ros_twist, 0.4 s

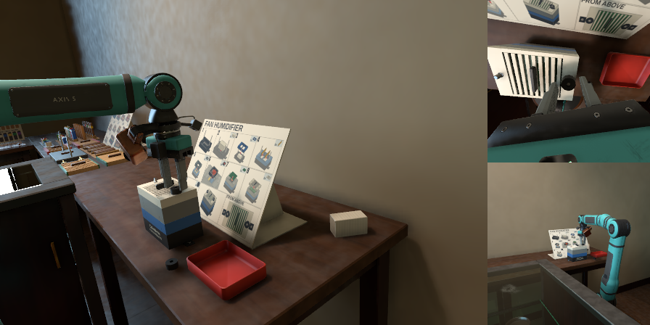R 491 -30 158, 0 0 -100, 41 -91 0, 42. Camera 250 -765 407, 50 82 -27, 84 -54 -10

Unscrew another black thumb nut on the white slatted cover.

twist: {linear: {x: -0.001, y: 0.001, z: -0.005}, angular: {x: 0.02, y: 0.00, z: -0.01}}
gripper: {position: 0.000}
